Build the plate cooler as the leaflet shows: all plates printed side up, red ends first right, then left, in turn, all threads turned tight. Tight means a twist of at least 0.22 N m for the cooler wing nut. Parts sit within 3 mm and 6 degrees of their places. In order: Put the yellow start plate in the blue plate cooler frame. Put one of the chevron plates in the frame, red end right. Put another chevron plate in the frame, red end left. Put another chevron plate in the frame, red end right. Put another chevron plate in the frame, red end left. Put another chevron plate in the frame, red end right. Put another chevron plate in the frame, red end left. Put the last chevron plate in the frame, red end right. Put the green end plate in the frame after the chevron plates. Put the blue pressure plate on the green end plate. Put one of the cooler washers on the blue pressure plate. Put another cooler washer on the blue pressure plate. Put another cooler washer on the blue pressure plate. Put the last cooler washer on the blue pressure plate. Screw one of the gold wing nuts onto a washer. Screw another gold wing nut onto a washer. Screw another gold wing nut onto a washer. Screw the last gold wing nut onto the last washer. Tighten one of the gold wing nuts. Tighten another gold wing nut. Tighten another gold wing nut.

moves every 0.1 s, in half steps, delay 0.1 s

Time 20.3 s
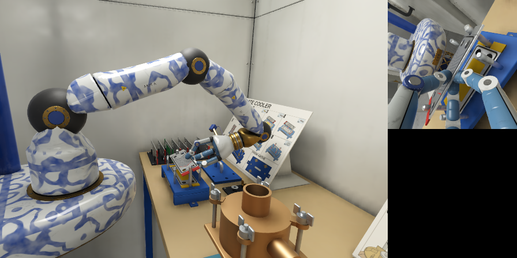C514 R498567424407536490535593510000t500491646i506504645m496504645e499493405

R498536501499500498500
R498524501
R498512501
hold
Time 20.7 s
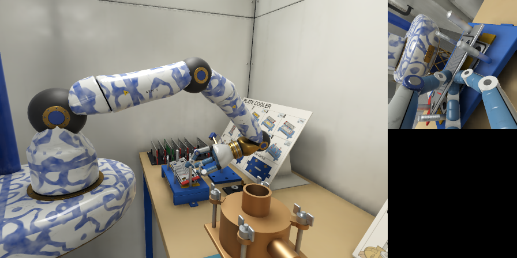C514 R498574424407536490535593510000t500491646i506504645m496504645e500498405

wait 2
Rt500511494i487492491m513491491
R498498499t500499500i499500500m501500500
R500496500i501500500m499500500
R502496501t500498500i501500500m499500500
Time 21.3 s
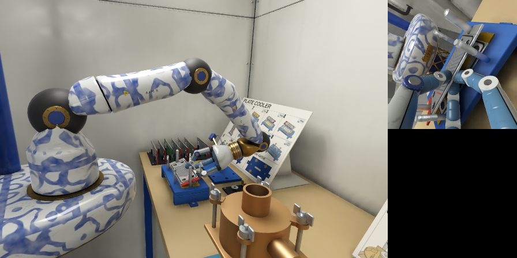C514 R498575424407536490536593510001t500490646i507505645m495505646e500498405

R509496503t500498500i501500499m499500499
R519496507t500498500i502500499m498500499
R524486510t500494500i506502500m492503499
R524470516499500496500i507503501m490503500
